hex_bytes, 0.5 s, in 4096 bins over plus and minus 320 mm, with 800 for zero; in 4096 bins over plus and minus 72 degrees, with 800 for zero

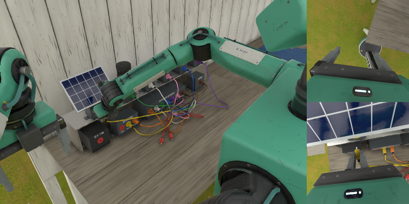R -242 633 805, -36 85 39, 74 -1 68, 13. L -244 361 316, -1 100 0, 68 0 73, 110. Base. Camera 814, -3 57 82, 100 5 0

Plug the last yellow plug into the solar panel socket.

89C80984F8067FF805FFF7FF7FE800800800800000800800800
